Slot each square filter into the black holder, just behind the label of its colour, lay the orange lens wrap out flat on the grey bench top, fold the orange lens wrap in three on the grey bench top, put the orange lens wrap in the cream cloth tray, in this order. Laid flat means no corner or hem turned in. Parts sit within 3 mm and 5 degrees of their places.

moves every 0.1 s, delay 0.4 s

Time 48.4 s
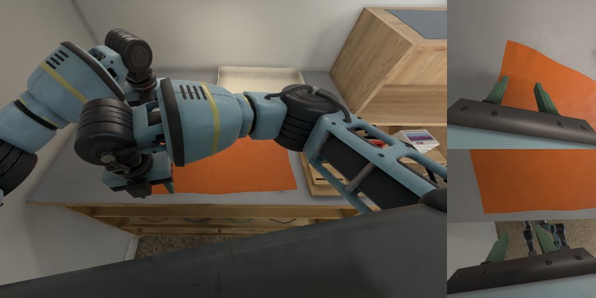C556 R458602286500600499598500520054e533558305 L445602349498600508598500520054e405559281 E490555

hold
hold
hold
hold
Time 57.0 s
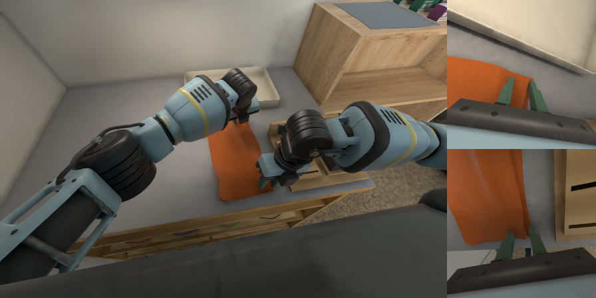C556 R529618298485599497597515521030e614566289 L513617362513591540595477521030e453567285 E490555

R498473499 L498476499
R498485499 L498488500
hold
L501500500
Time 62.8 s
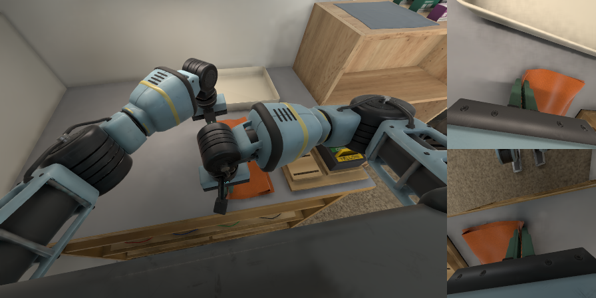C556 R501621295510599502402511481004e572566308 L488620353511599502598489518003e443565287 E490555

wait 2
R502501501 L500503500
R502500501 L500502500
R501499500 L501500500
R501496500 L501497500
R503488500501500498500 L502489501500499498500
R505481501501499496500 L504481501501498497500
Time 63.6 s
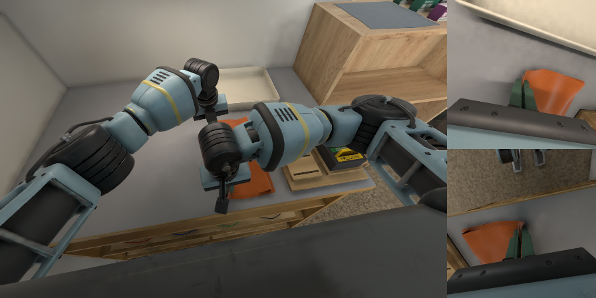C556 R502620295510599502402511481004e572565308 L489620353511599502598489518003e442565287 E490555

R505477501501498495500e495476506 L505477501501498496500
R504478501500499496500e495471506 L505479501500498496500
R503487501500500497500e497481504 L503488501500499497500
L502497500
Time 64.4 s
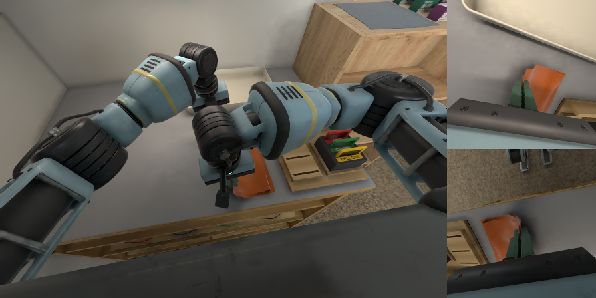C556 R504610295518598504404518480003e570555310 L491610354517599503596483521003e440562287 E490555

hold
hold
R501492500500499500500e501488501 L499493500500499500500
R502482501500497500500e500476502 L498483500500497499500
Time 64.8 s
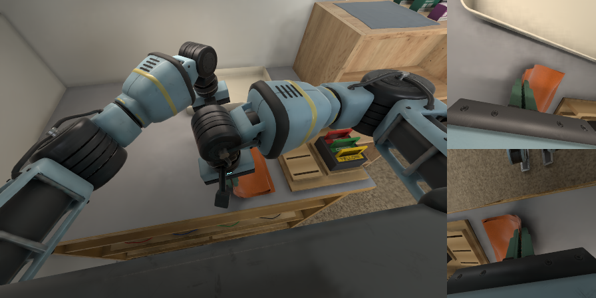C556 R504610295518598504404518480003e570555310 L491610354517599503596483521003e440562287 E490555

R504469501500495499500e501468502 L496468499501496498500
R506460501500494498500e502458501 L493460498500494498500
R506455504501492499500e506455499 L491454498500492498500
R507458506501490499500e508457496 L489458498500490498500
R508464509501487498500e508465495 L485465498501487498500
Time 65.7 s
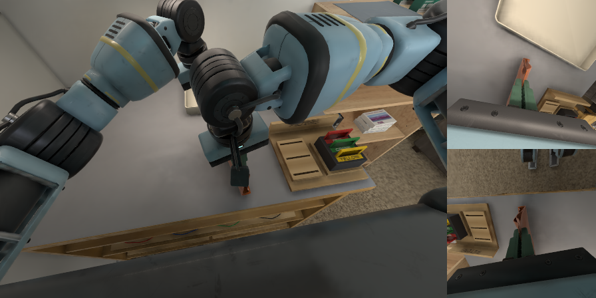C556 R508585298519598509410521462003e573528310 L485585353520598509590479538003e430554289 E490555

R504485521501482498500 L476485498501482499500
R502489524502482498500 L477489498502482499500
R500493528502482499500 L477494498501482498500
R499494529502482499500 L477495499501482498500
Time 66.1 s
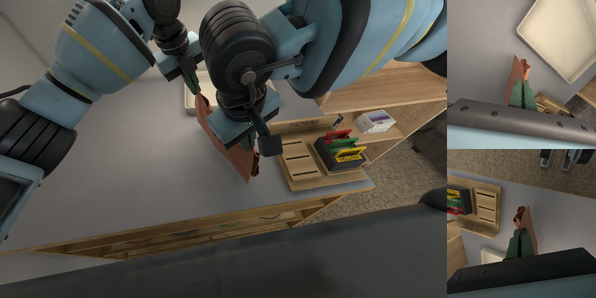C556 R512576305518597515424524440003e578520307 L475576352519597515576476560003e421553287 E490555

R498495529503482499500 L477494499502482499500
R498495529503482499500 L477495498502482499500e482500494
R497495529502482498500 L477495498501482499500e483499494
R496495531502482499500 L480495498501482499500e484496494
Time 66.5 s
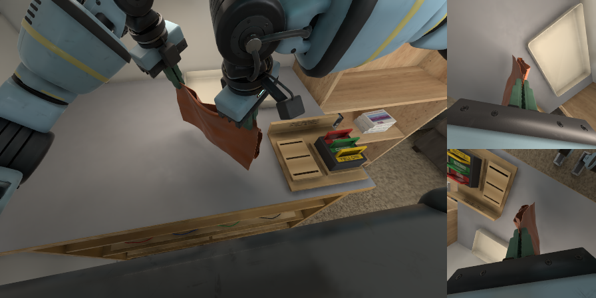C556 R512572315516596521440526424003e580520306 L466572351517596521559473576003e415554286 E490555

R495495532502481499500 L483496498501481500500e485493494
R495495534502481500500 L486497498501481500500e489494496
R493497535502482500500 L488497499501482500500e493497497
R492497536502482500500 L489497499501482500500e493494497
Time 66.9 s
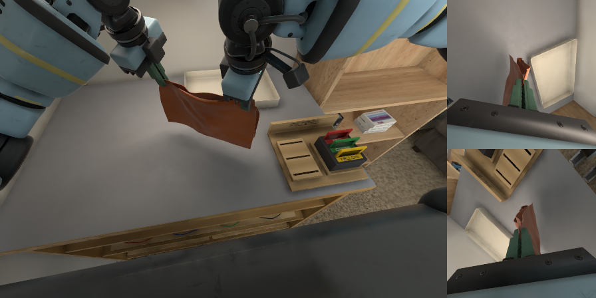C556 R511570329510595528467530411003e582521306 L455570350511595528533470589003e406554282 E490555

R492497535502482500500 L489497498501482500500e492490497
R493497533502482500500 L490497497501483500500e494493498
R493497530502484500500 L491497498501484500500e497496499
R494498524502488500500 L493498499501488500500
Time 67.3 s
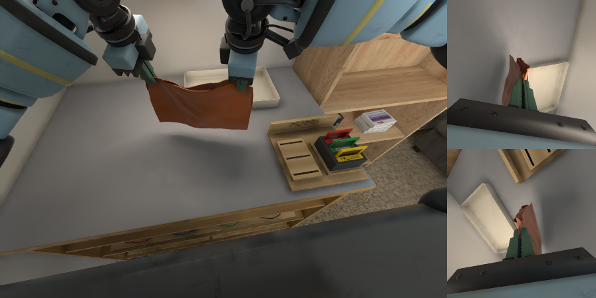C556 R508568343504595532489532406003e581522307 L450568349503595532511468594003e402552281 E490555

R496498516501492500500 L495498499501492500500
R499499507501496500500 L497499499500496500500
hold
hold
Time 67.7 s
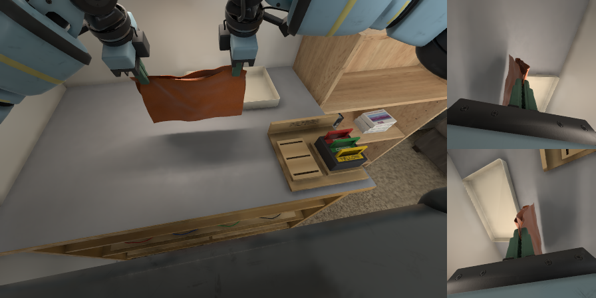C556 R505567357495594534514534407003e578524308 L446567348495594534486466593003e400549280 E490555

R500501500500500500500
hold
R500500500
hold
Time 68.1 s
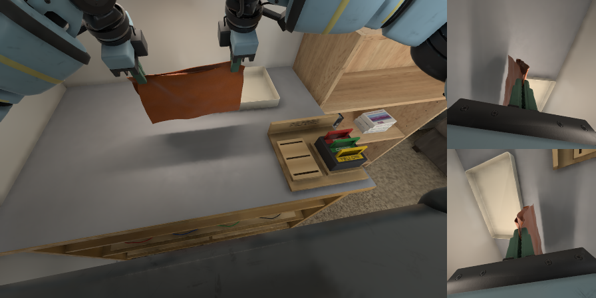C556 R504567359494594534517535408003e577524308 L445567348494594533483466592003e400549280 E490555

hold
hold
hold
hold
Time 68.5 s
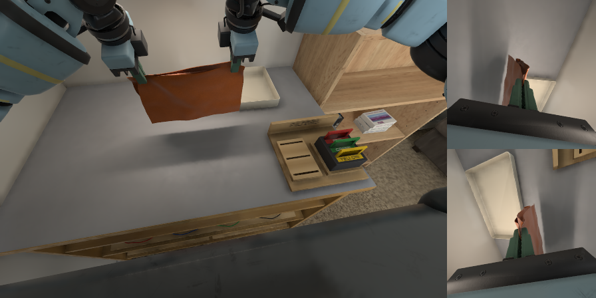C556 R504567359494594534517535408003e577524308 L445567348494594533483466592003e400549280 E490555

B500496500
B500490501
B501483501
B501477501
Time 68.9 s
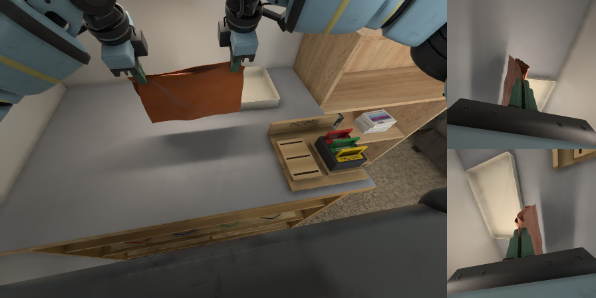C556 R504567359494594534517535408003e577524308 L445567348494594533483466593003e400549280 E490555

B502472502
B502469502
B502466502
B502465502
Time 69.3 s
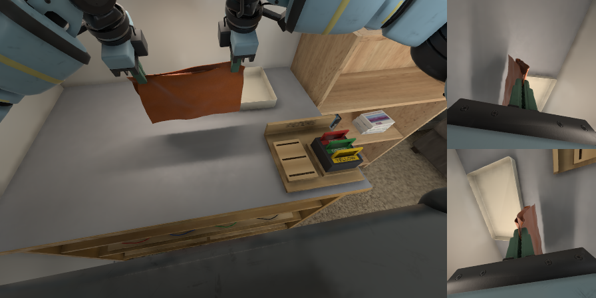C556 R504567359494594534517535408003e578524308 L445567348494594533483466592003e400549280 E490555

L501500500 B502466502
B502468501
B501472501
B501476502
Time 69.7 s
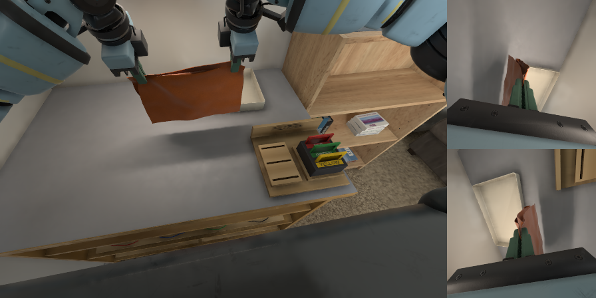C556 R504567359494594534517535408003e577524308 L445567348494594533483466593003e400549280 E490555

B501481501
B501487501
B500494500
hold
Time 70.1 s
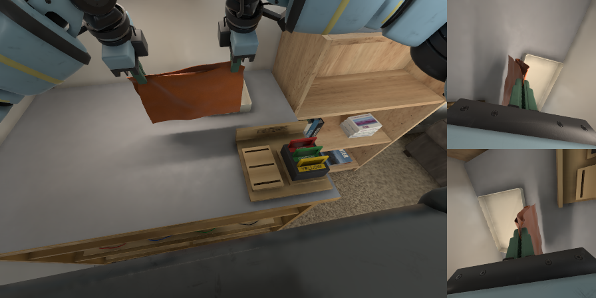C556 R504567359493594534517535408003e577524308 L445567348494594533483466593003e400549280 E490555

hold
hold
hold
hold
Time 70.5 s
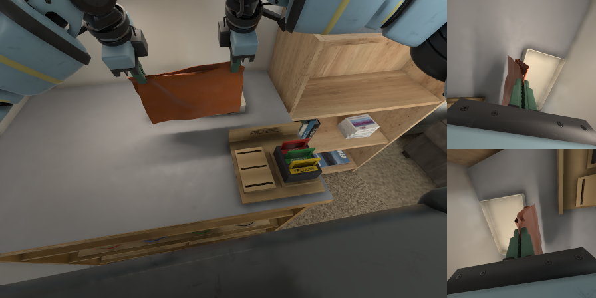C556 R504567359493594534517535408003e577524308 L445567348494594533483466593003e400549280 E490555

hold
hold
hold
R499500507 L499500508
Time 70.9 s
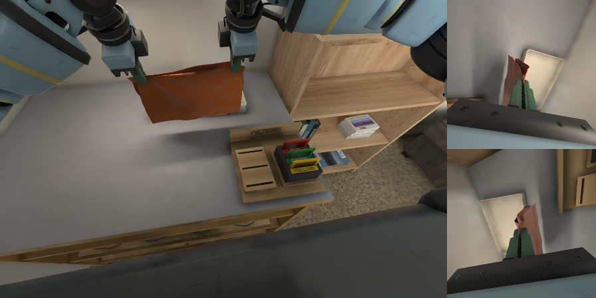C556 R504567359494594534517535408003e577524308 L445567348494594533483466593003e400549280 E490555

R498500515500501500500 L498499518500501500500
R497500526499503500500 L496499531500502500500
R496500535499503500500 L494499541500503500500
R495500537500503500500 L494500544500503500500
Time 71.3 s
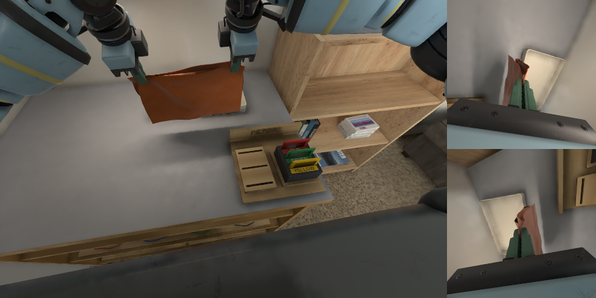C556 R504567360494594534517535408003e577525308 L445567349494594533483466593003e401549281 E490555

R496499535500503500500 L495499543501503500500
R496499536503503500500 L495499542504503500500
R495500540508503500500 L494499545508502501500
R495502544514502501500 L494501548514501502500
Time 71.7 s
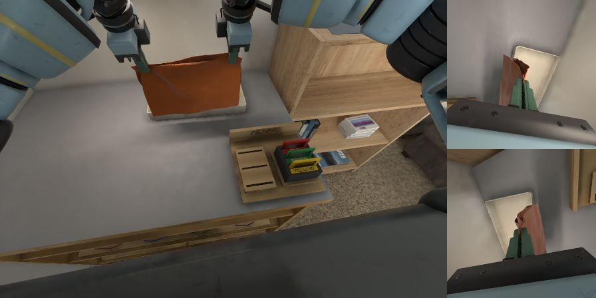C556 R502567373495594533513533407003e567526310 L443567365496595532487468594003e410544285 E490555

R495502547520501502500 L495502549521500503500
R496502548525500502500 L495503549525500503500
R496504546527500502500 L495505547527500502500
R496507543527500503500 L495508543527500502500
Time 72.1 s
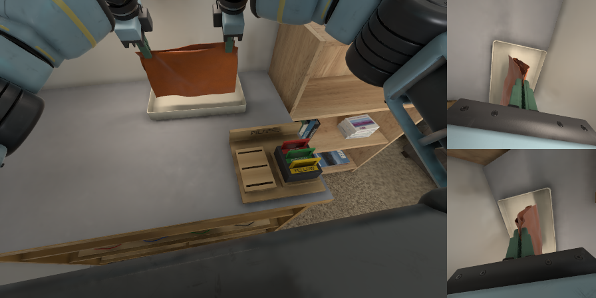C556 R500567388496592539510539409003e556527310 L441567381496592539490461592003e422538288 E490555

R496512536525499503500 L496513536526500503500e496521500
R496519526521499502500 L497519527521500502500e498522499
R498527513512499501500 L499527514512500501500e500522499
R499535501502500500500 L500535502502500500500e501519498
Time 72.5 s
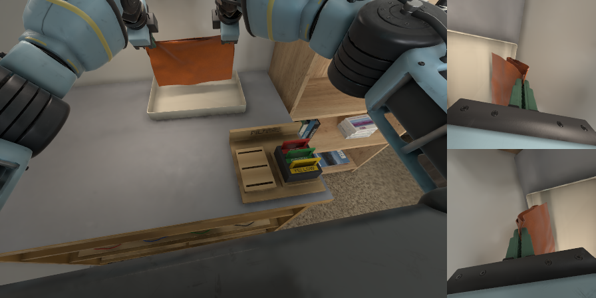C556 R499569410493569572507572431003e550534310 L438569403493570571492428569003e429543289 E490555

R501537490492500499500 L502537490492500499500e500513497
R502540480485500499500 L502540480485500498500e498510498
R503539474481500499500 L503540473481500498500
R503539470480500498500 L503538469480500498500
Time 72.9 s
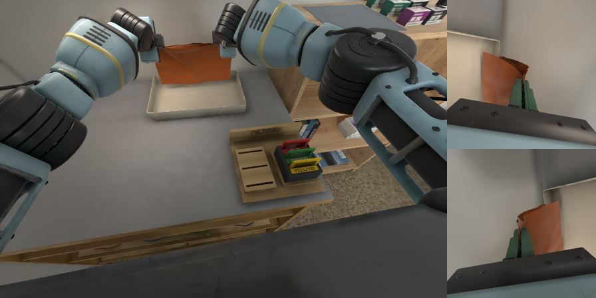C556 R498580416492555583506583445003e550542310 L438580410491556583494417555003e429551289 E490555

R503537468481500498500 L503537467481500498500
R503535467482500498500 L503535467482500498500
R504532468482500498500 L503532467482500498500
R503529470483500498500 L504528469482500498500
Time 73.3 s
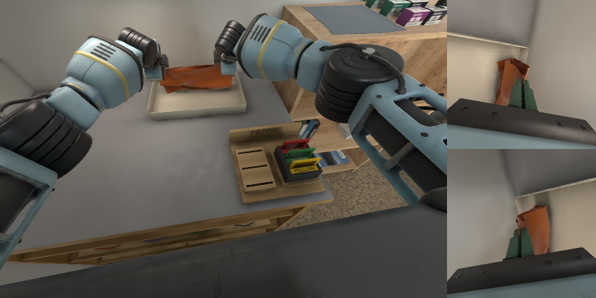C556 R499597406493575566508566426003e551546311 L439597400493575566492433574003e427556288 E490555

R502525474485500498500 L503525474484500498500
R502520480488500499500 L502520480488500498500
R502513488493500500500 L501514487493500499500
R501507494497500500500 L500508494496500500500
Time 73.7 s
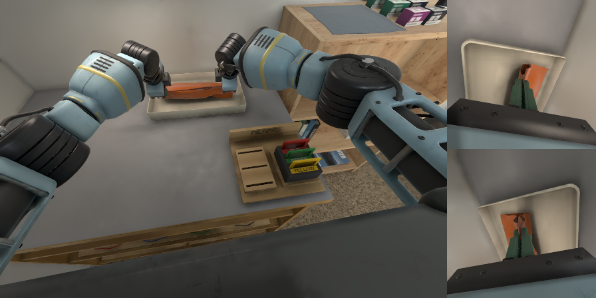C556 R500611393495589545509545411003e553550311 L440611386495589545491455589003e425561287 E490555

hold
hold
R500501501 L500500500
hold
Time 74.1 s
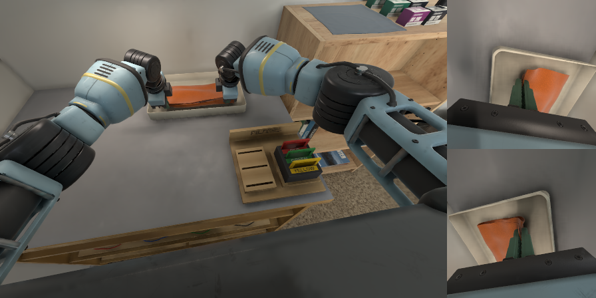C556 R501617387496594534510534407003e553553310 L441617380497594533490466594003e426562287 E490555

hold
hold
R501499497499500500510 L500498497500500500514
R501497494499500500524 L500497493500501500525
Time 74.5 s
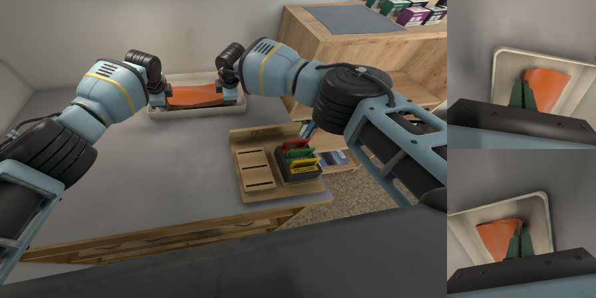C556 R501618386496594534510534406003e553553310 L441617380497594533490467594003e427562287 E490555

R501496492 L500497492
R500495492 L501496492
R501489493 L502490492e486497498
R501481492 L501481492
R501468489 L501467489
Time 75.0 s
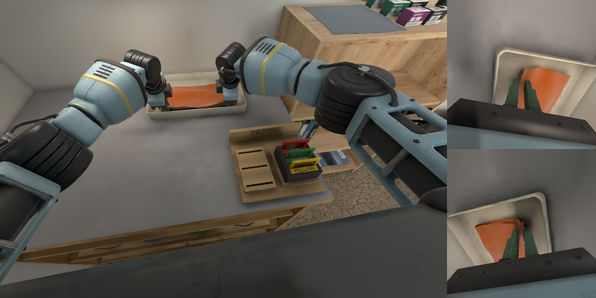C556 R501617385496594533510533406019e554552310 L441617379497594533490467594019e423563286 E490555

R501458484 L502458484
R503455477 L503455477
R505458470 L505458470
R506461465e526474497 L506460465e475490492
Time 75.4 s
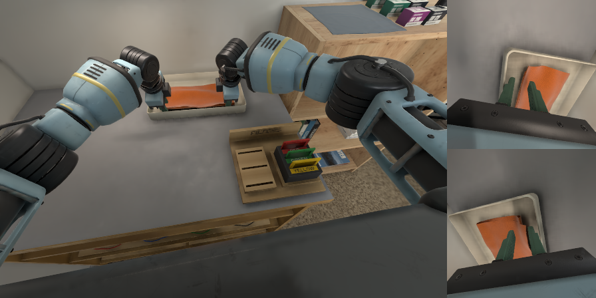C556 R501611381496594533510533406027e561547311 L442611375497594533491467594028e415562284 E490555

R506463463e524474495 L507462463e477489492
R507465462 L507464462
R507467464 L507466464
R505473472 L505473471
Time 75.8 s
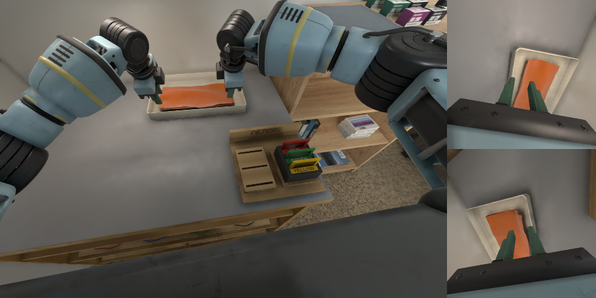C556 R503592370496594534510534406027e572536311 L443592364497594534491466594028e404558281 E490555

R503482481 L503482481
R501492490 L502492491
hold
hold
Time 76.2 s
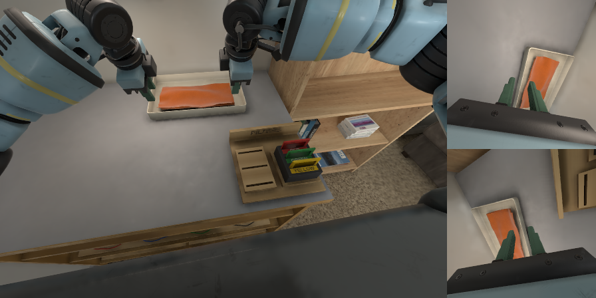C556 R506577355496594534510534407027e580527308 L446577348497594534491466593028e398554278 E490555

hold
hold
hold
hold
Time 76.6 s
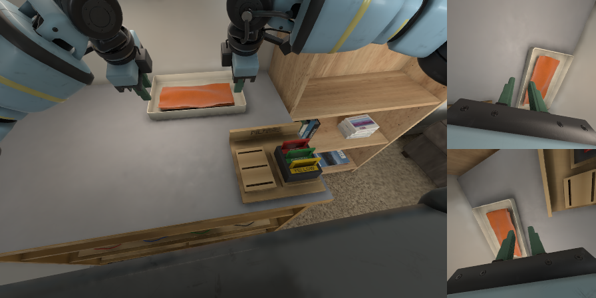C556 R507574351496594533510534406027e581526308 L447574345497594534490466594028e397554278 E490555

R499500500
hold
hold
hold
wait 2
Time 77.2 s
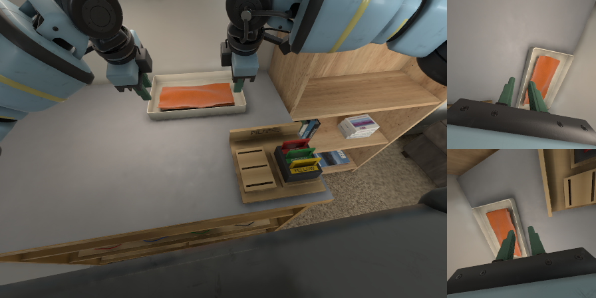C556 R506574351496594533510533406027e581526308 L447573345497594533491466594028e397554278 E490555

hold
hold
hold
hold
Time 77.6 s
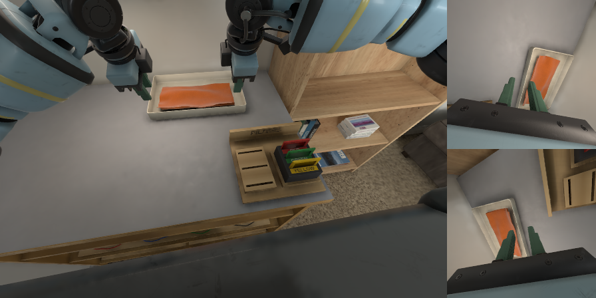C556 R506574351496594533510533406027e581526308 L447573345497594533491466594028e397554278 E490555

hold
hold
hold
hold
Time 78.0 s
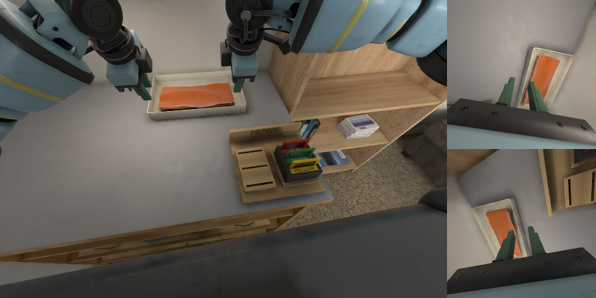C556 R506574351496594533510533406027e581526308 L447573345497594533491466594028e397554278 E490555

done
